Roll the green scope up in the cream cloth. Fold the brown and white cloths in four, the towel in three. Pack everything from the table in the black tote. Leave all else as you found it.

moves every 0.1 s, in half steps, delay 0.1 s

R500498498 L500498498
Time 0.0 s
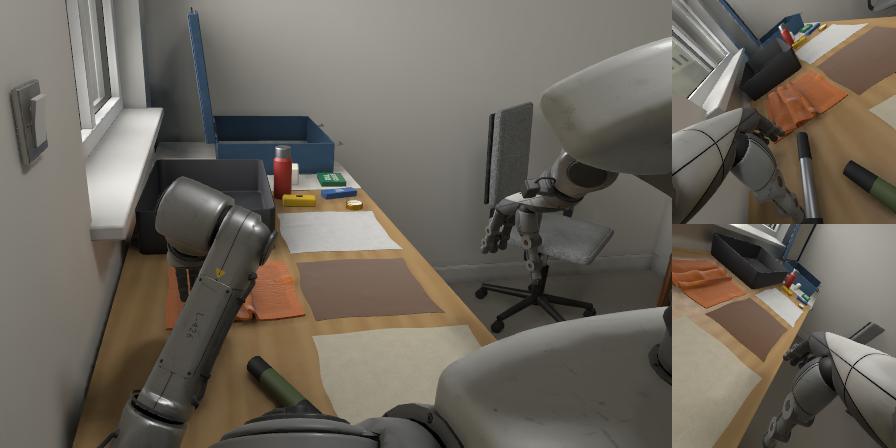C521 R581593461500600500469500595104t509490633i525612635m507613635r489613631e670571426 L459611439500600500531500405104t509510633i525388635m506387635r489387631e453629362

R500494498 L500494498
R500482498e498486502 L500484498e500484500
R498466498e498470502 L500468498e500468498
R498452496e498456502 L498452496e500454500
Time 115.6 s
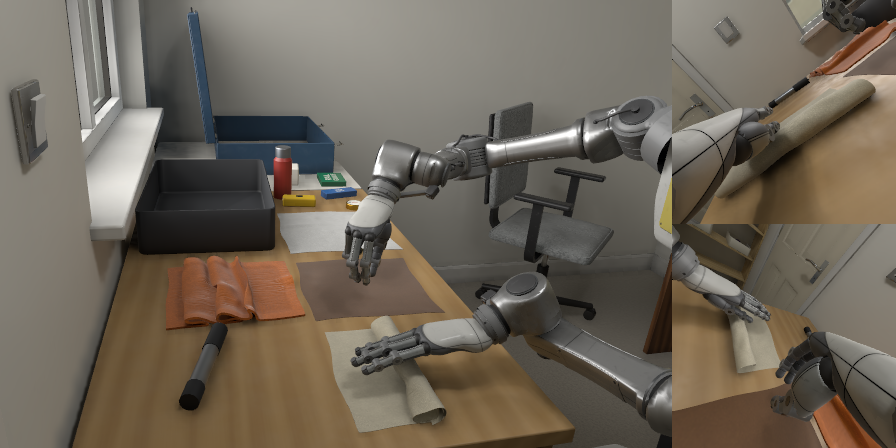C521 R525617492495600493449491415026t515529634i526571635m507572635r489543571e591581588 L542641440464593492591537519041t530397602i529345605m505334610r481343605e630600374

L490506497
L488504497t498506507
L488504497
L490504495t499505505
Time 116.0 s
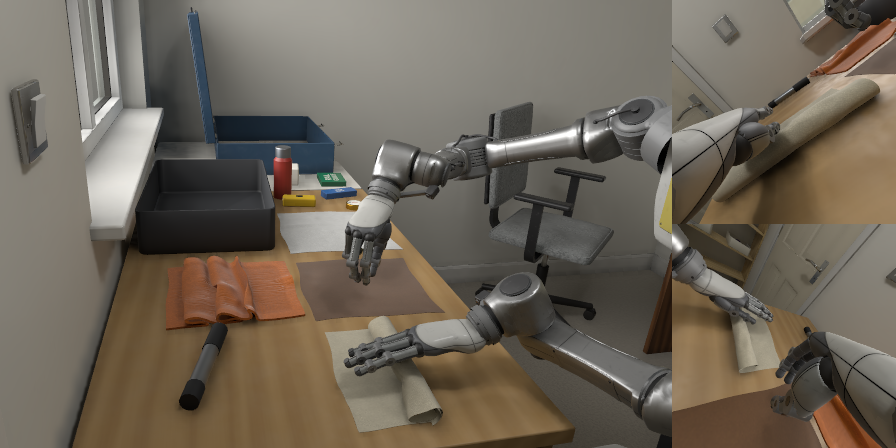C521 R525617492495600493449491415026t515529634i526571635m507572635r489543571e591581588 L539641440464593492591536519042t530398604i529345605m505334610r481343605e629599374

L490504495t499502502
L488504497
L488504497t499503503
L490504497
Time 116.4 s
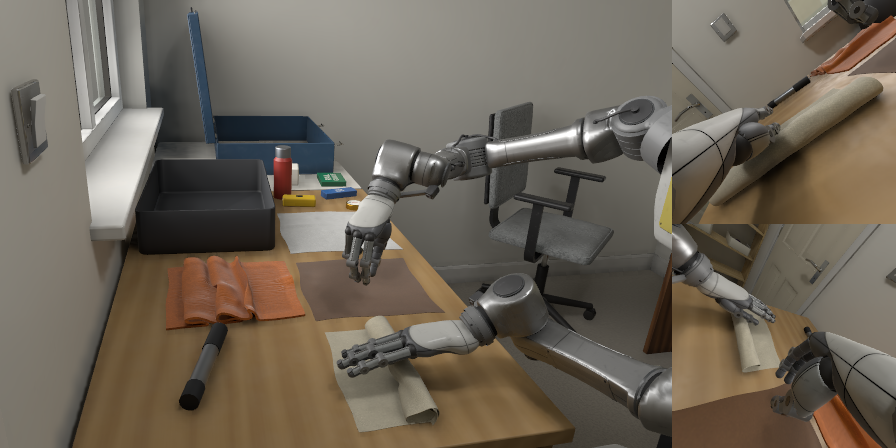C521 R525617492495600493449491415026t515529634i526571635m507572635r489543571e591581588 L536641439465593492591536519042t530398604i529345605m505334610r481343605e629599375

L490504497
L490504497t500499500
L490504497
L488504497
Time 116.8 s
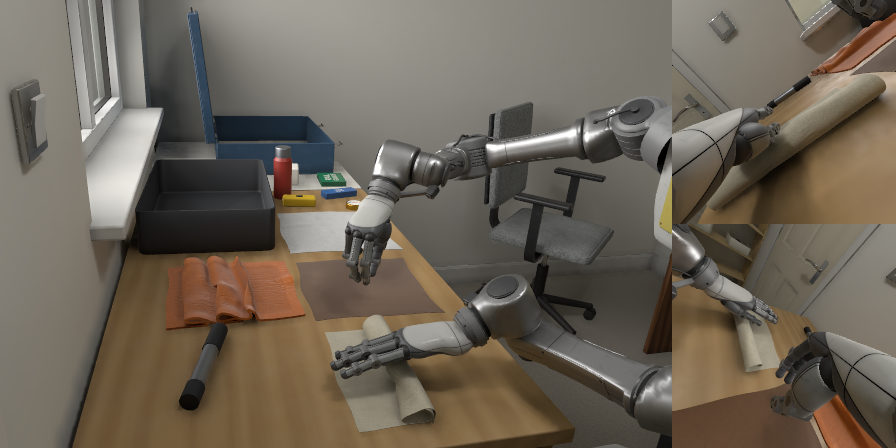C521 R525617492495600493449491415026t515529634i526571635m507572635r489543571e591581588 L534642439465593492591536519042t530397603i529345605m505334610r481343605e628599376

L488504497
L490502497
L490502497
L488504495t500501500
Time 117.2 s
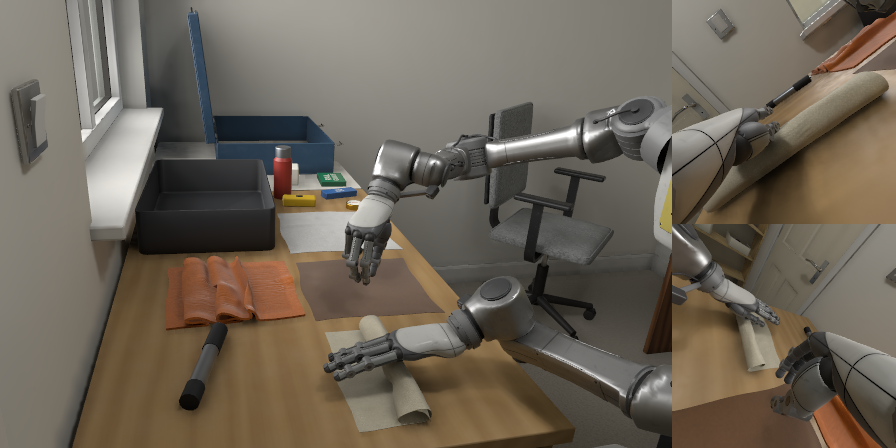C521 R525617492495600493449491415026t515529634i526571635m507572635r489543571e591581588 L531643438465593492591536519041t530397602i529345605m505334610r481343605e627599377

L488504495t500500499
L488504497t500501501
L488506495
L488506495
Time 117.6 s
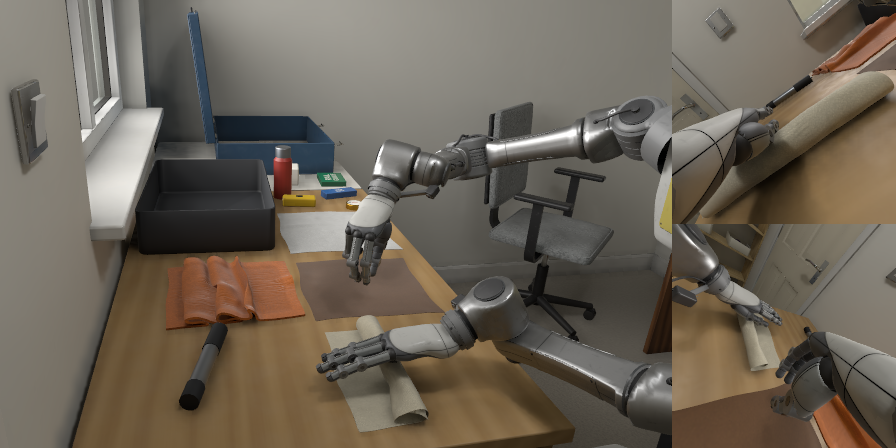C521 R525617492495600493449491415026t515529634i526571635m507572635r489543571e591581588 L529643438465593492591536519039t531395600i529345605m505334610r481343605e626598378

L490506497t500501501
L490504497
L490504497t500501500
L488504497t500501500
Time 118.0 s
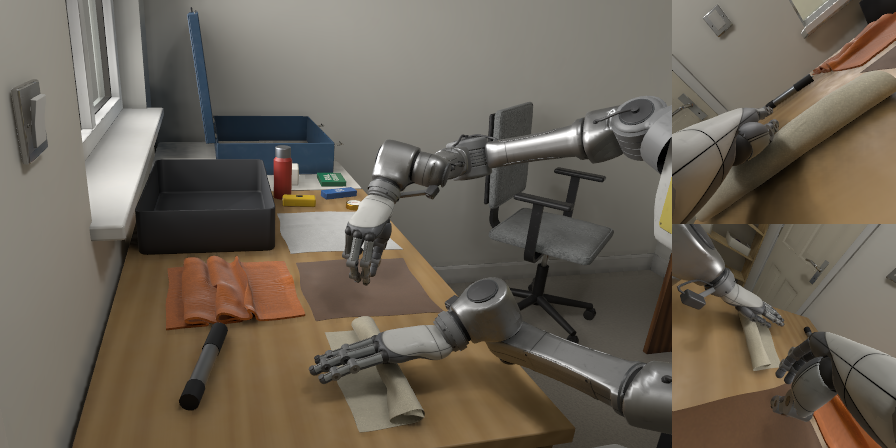C521 R525617492495600493449491415026t515529634i526571635m507572635r489543571e591581588 L526643437465593492591536519039t531394599i529345605m505334610r481343605e625598378

L488506497t500500501
L490506497t499502503
L490504497t500499499
L488500495
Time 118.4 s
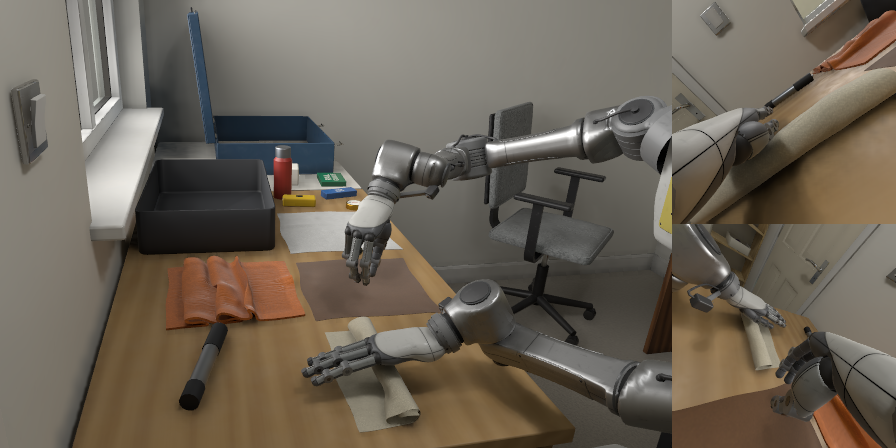C521 R525617492496600493449492415026t515529634i526571635m507572635r489543571e591581588 L523644437465593492591536519038t531394598i529345605m505334610r481343605e624597380

L490502495
L490502497
L494502497
L496502498t500501501
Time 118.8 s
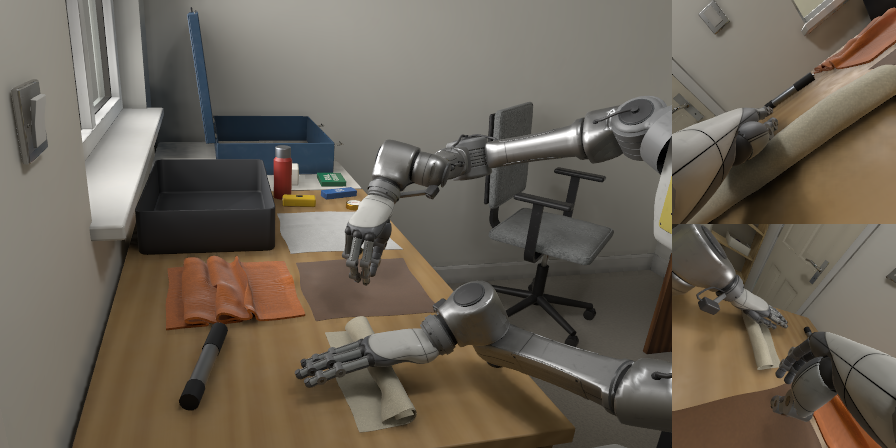C521 R525617492495600493449491415026t515529634i526571635m507572635r489543571e591581588 L521644436465593492591536519036t531392597i529345605m505334610r481343605e624597381

hold
hold
L504500500
L504494500
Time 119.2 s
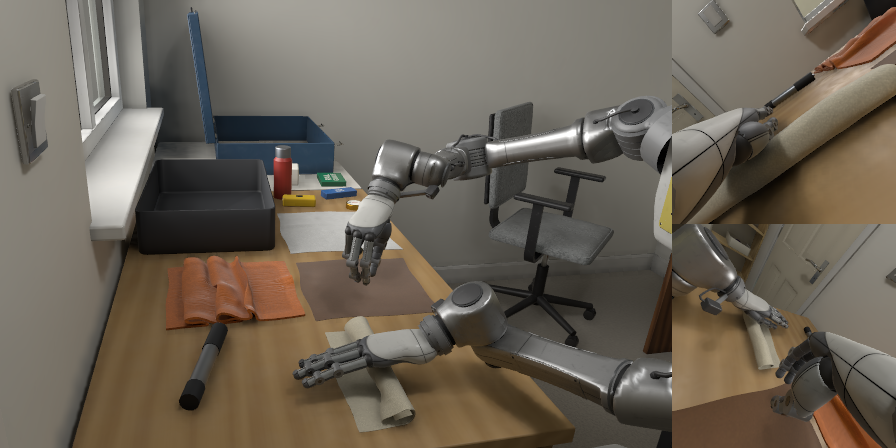C521 R525617492495600493449491415026t515529634i526571635m507572635r489543571e591581588 L520644436465593492591536519036t531392596i529345605m505334610r481343605e624597381

L506486501
L512476501
L518472502t500501502
L526472503t499502503
